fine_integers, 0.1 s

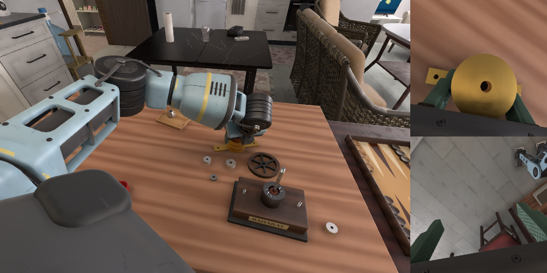R 14 -527 1052, 0 0 -100, 0 100 0, 110. L 638 284 840, 33 37 -87, 76 -65 1, 63. Base. Head 40 42. Camera 187 54 1295, 57 47 -67, 64 -77 0
1423,-52652,105230,6,-31404,42,11000,63757,28442,84020,-25873,-11906,-6974,6265,0,0,0,6921,7338

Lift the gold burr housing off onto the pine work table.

1387,-52667,105220,5,-31409,39,11000,63753,28440,84021,-25874,-11905,-6974,7565,-1,4,0,6904,7339
